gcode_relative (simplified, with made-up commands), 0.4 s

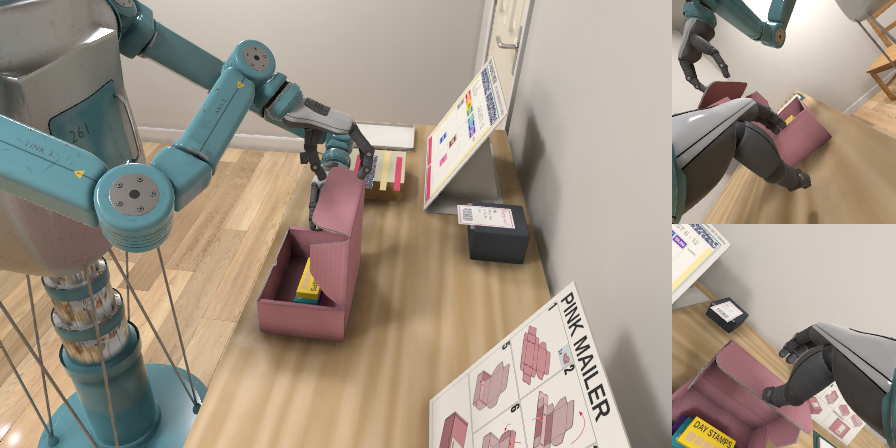R 555 13 1066, 21 -1 -98, 98 0 21, 54, tips 15 12 124, 21 81 125, 4 81 125. L 490 156 860, 0 -53 -85, 1 85 -53, 80, tips 15 1 124, 21 -95 126, 4 -94 125. Base. Camera 666 -773 1489, -13 82 -56, 99 15 1

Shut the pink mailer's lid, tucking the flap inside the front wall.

T1 G91 G1 X18.5 Y-0.9 Z-3.5 A0.0 B10.7 C0.2 S53.7
T2 G91 G1 X0.0 Y0.0 Z0.0 A0.0 B0.0 C0.0 S65.1
T2 M100 (index) 1.1 1.1 -1.4
